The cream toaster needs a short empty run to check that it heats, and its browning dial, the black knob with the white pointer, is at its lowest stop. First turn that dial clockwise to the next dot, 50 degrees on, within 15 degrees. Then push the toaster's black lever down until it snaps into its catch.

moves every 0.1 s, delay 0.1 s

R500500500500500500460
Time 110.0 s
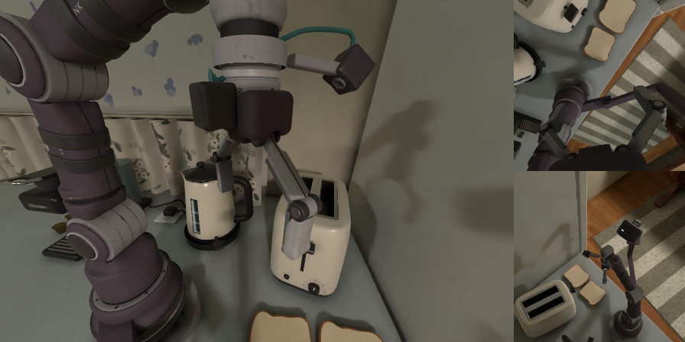C524 R500524277500600500558500418092e457493289

R506507498499497499460
R515519495499492497460
R527536493499486495500
R536551492499479492460
R539562495500476490460
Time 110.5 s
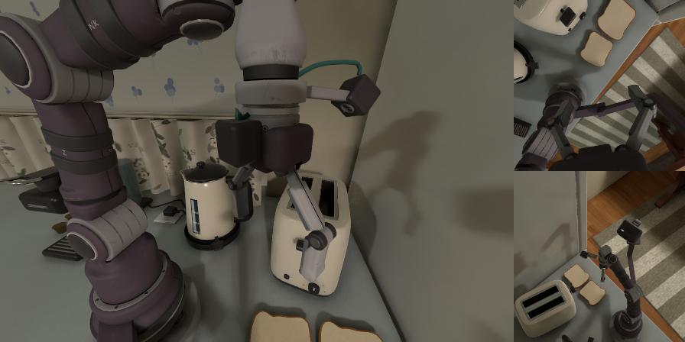C524 R506531275503600499565498424076e459493289

R537567501502474487465
R532568509505475485500
R526567515507476484500
R519563522510479483500
R513558526511482482500
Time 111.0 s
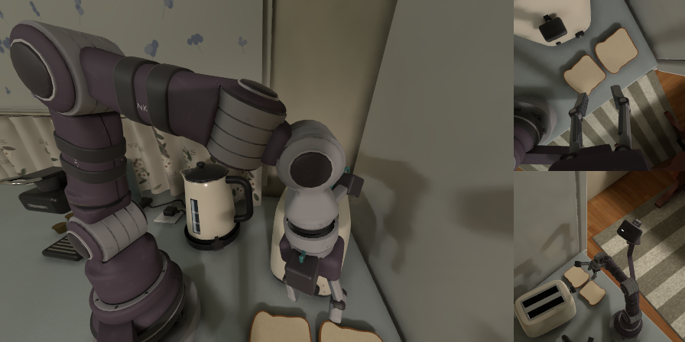C524 R519558276519598507586487450037e466495285

R507552529512487481500e518509495
R503546530513491480500
R499537529512495481500
R496529526511499482500
R494521521509502485500
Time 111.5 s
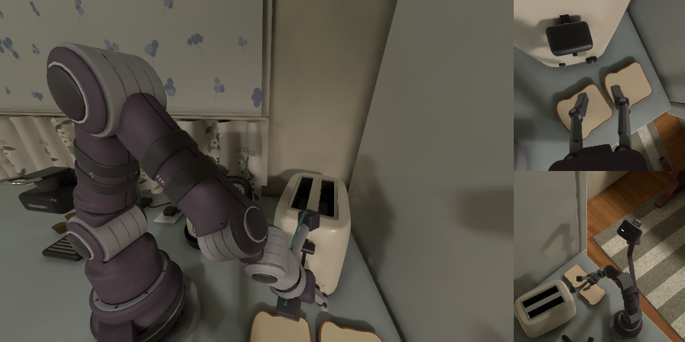C524 R522578288540587527588472461037e473499282

R494514515507504488500
R495508509
R497504504502502496500
hold
hold
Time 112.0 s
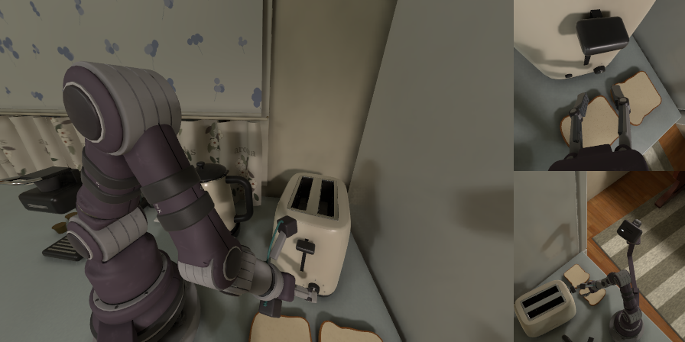C524 R520582293553579532582463456037e477502280

hold
hold
R508508505502496495500
R515516509503492490500e526524492
R521523513504489486500e534535490
R521524513503489485500
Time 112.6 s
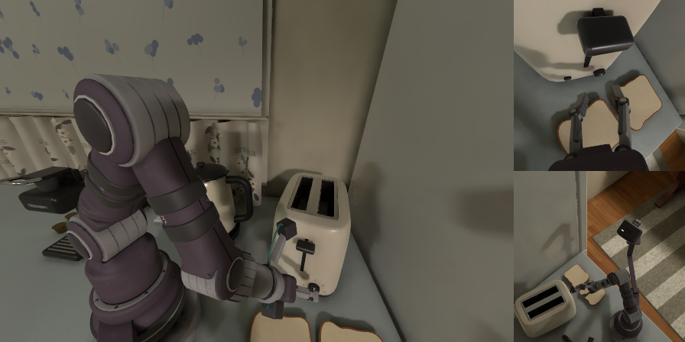C524 R522584294555576535581460458037e480505278

R518521512502491489500
R514517510501494493500
R510511507501497496500
R506507504
hold
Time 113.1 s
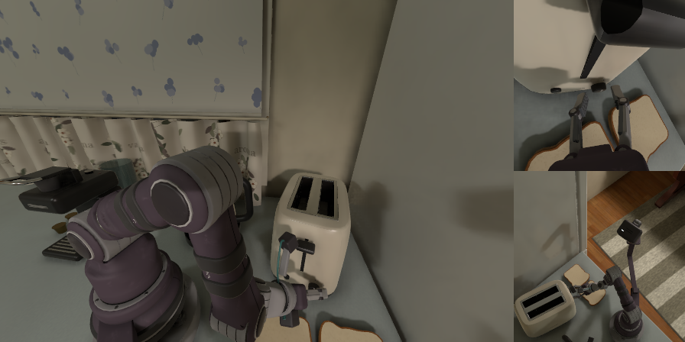C524 R529592298561567543580450465037e490517275

R502502501
hold
R501500500500500500477
R500500500
hold
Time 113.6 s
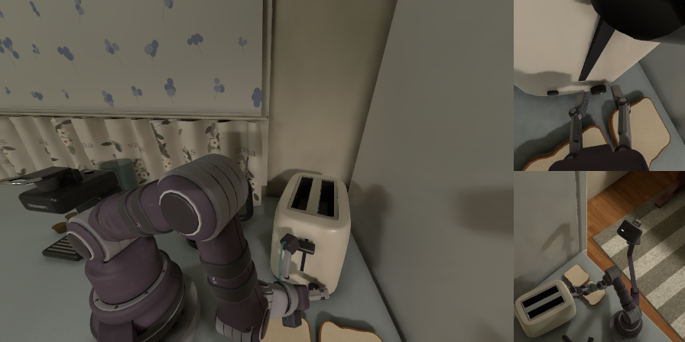C524 R530593299561566544579450465037e491518275

hold
hold
hold
hold
hold
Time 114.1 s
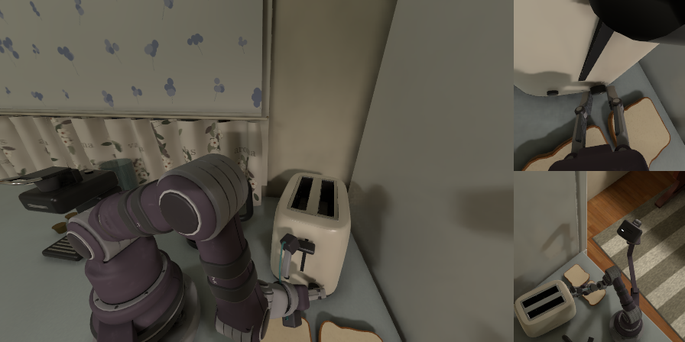C524 R530593299561566544579450465023e491518275

R500500500503500508500
R501499500506500515500
R501499500509500521500
R501499500509500523500
R501499499510500524500
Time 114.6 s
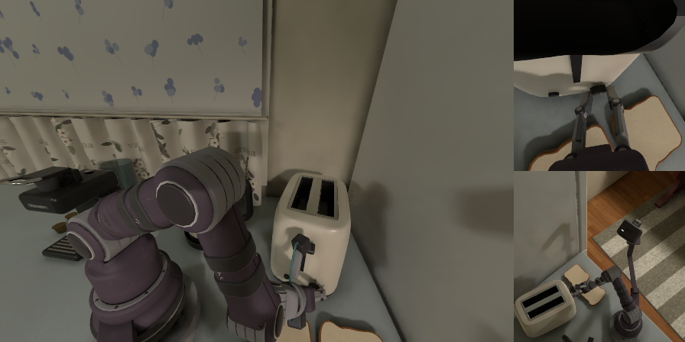C524 R530593299550572548586465462023e490517276

R501500499510500524500
R502500499510500524500
R502500499510500524500
R502500500510500524500
R502500500510500523500
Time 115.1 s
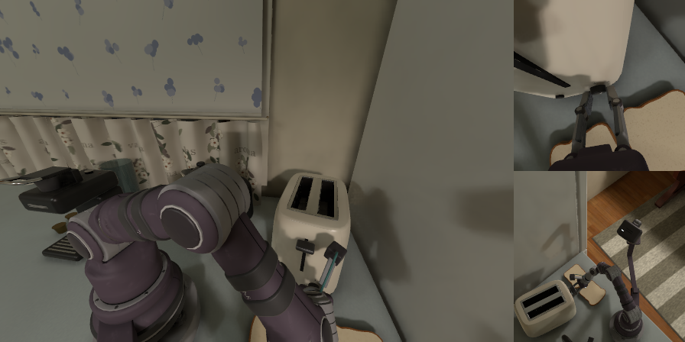C524 R531593298525577559592501460023e491520274

R502500500510500523500
R502501500510500522500
R502501500507500516500
hold
hold
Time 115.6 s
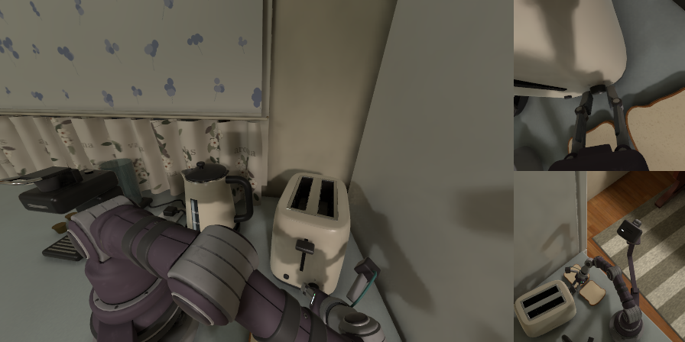C524 R531593298502573569587533462023e493532268

hold
hold
hold
R501500500500500499512
hold
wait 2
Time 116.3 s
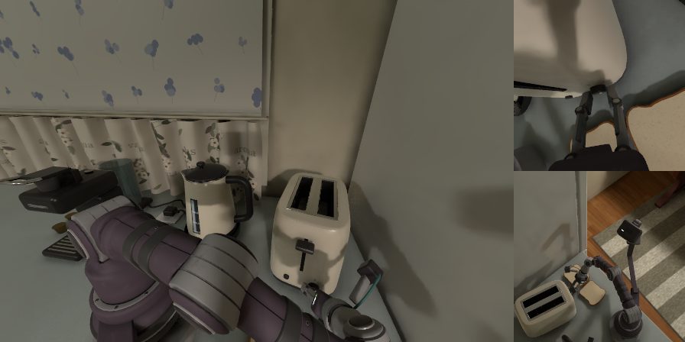C524 R531593298501572569586534463023e493534268

hold
hold
R500500499
R497496493500500499500e499496499
R493490487499500497500e497488499
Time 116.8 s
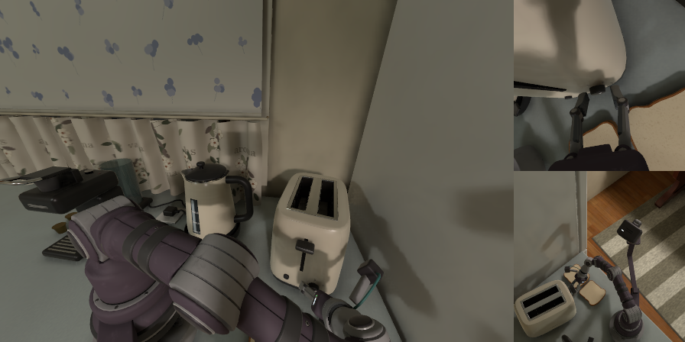C524 R531593298502572569586534463035e493534268

R487476484497500494500e494468504
R482461485496500491465e489451512
R480447489496500488500e482440518
R481438493495501486500
R483434500495501486500
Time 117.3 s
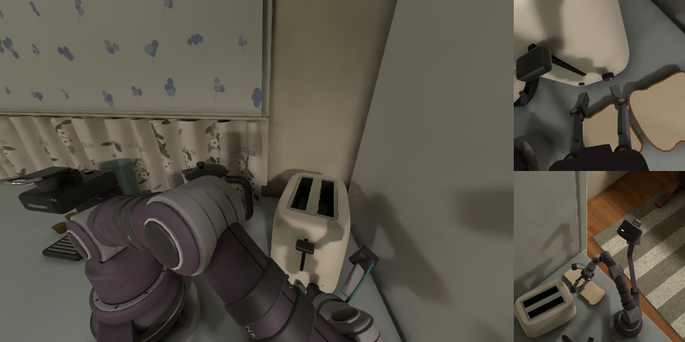C524 R525580292510575565589522461033e490521271

R487435507495500486500
R492445515496499487500
R498459521496499489500
R503478522497499492500
R505493520
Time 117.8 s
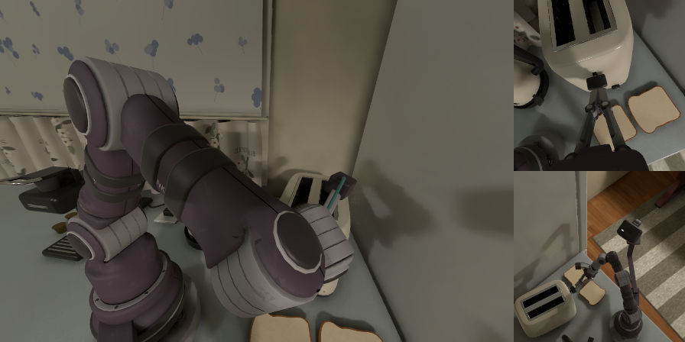C524 R522558296524577560592503460000e477502280

R505500513
R503502507500500499500
hold
hold
hold
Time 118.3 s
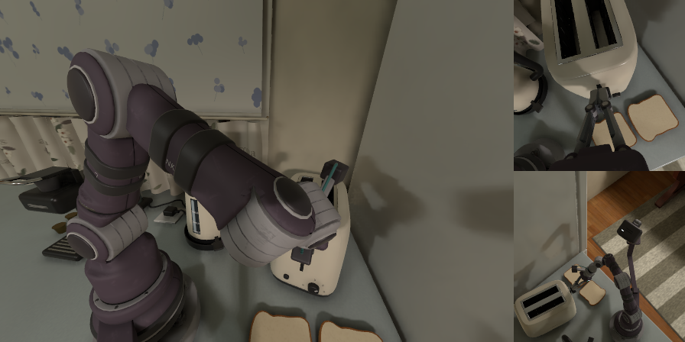C524 R523557301526577559592500460000e475500283

R500506500
R500513500
R500523500
R500531500
R500537500
R499539500
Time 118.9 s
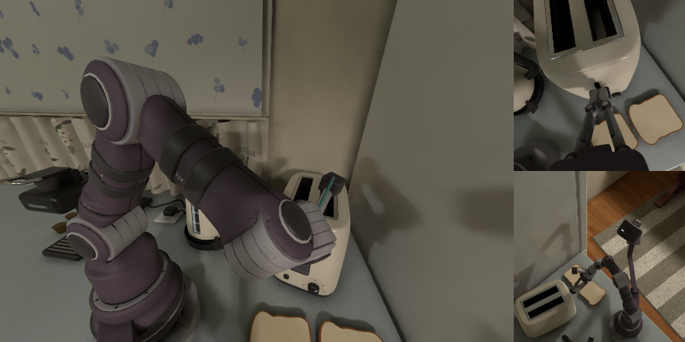C524 R524563301526576559592500460000e478502283

R499535500
R499529500
R500519500
R500510500
hold
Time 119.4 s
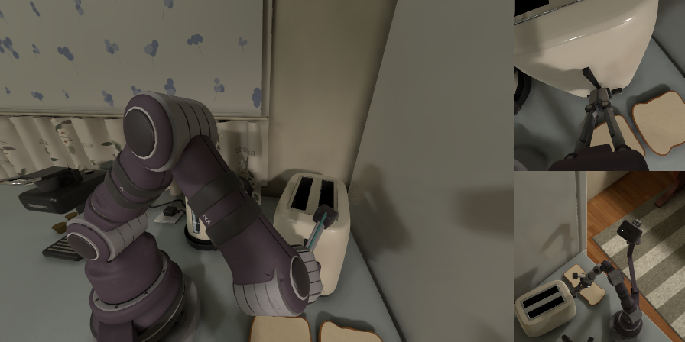C524 R523576301526576559592500460000e484507281

hold
hold
R499494497500500500540
R497486493500500500540
R494477486500500500540
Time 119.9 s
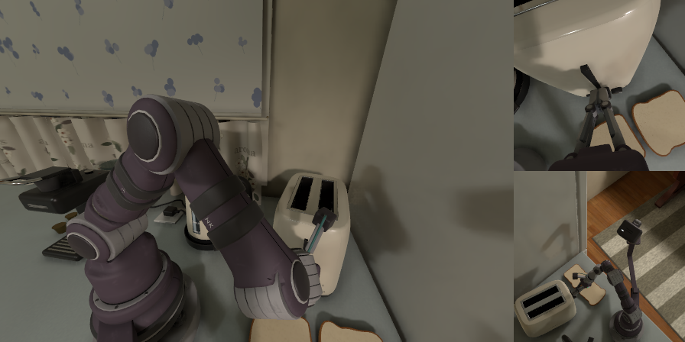C524 R523576300526577559592500460000e484507281

R491470478500500500540
R488466472500500500540
R487465470500500500540
R487468472500500500540
R489473476500500500540
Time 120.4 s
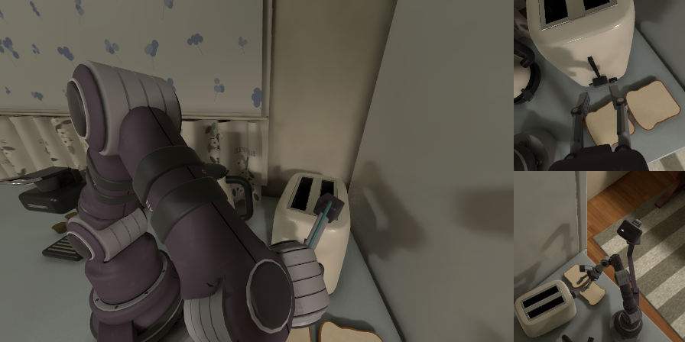C524 R519564291526576559592500460037e478502279

R492480482500500500540
R495486488500500500540
R497492494500499500533
hold
hold
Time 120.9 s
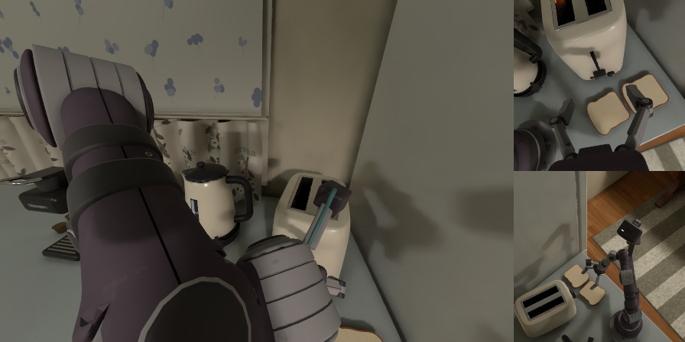C524 R517557285526576559592500460081e474501276

hold
hold
hold
hold
hold
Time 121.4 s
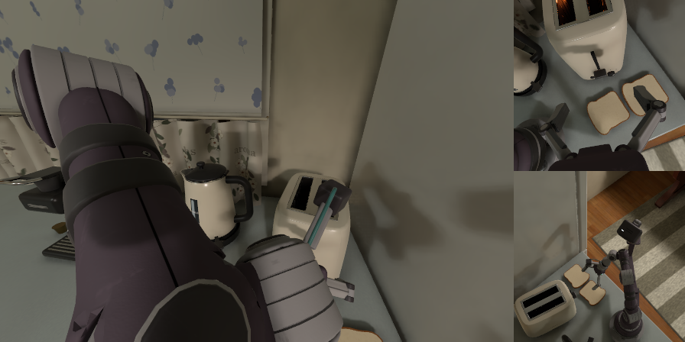C524 R516557285526576559592500460092e474501276

hold
hold
hold
hold
hold
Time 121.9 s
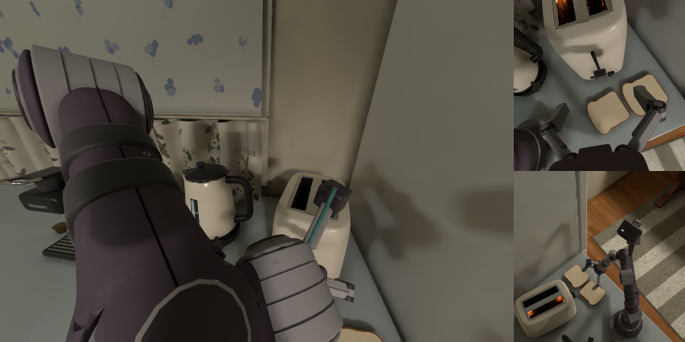C524 R516557285526576559592500460092e474501276

done
